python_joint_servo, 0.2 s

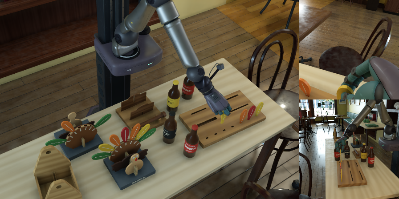R joints -16 32 -1 104 92 13 -63, 590 230 171, 0 47 -88, 100 2 2, 1, tips 15 39 124, 23 56 125, 7 55 125, -10 44 56, -22 42 51. Torso joints 623. Base. Camera 1368 -656 1401, -58 36 -73, 48 88 5
arm.servo_j([-0.280, 0.557, -0.013, 1.809, 1.610, 0.223, -1.107])
arm.gripper.move(0.001)
arm.move_thumb(0.015, 0.039, 0.124)
arm.move_index(0.023, 0.056, 0.125)
arm.move_middle(0.007, 0.055, 0.125)
arm.move_ring(-0.010, 0.044, 0.056)
arm.move_little(-0.022, 0.042, 0.051)
torso.move(0.623)
base.move(0.000, 0.000, 0.000)

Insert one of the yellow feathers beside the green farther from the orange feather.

arm.servo_j([-0.215, 0.382, -0.036, 1.910, 1.508, 0.310, -1.103])
arm.gripper.move(0.000)
arm.move_thumb(0.016, 0.053, 0.120)
arm.move_index(0.022, 0.049, 0.123)
arm.move_middle(0.006, 0.047, 0.122)
arm.move_ring(-0.010, 0.044, 0.055)
arm.move_little(-0.022, 0.042, 0.050)
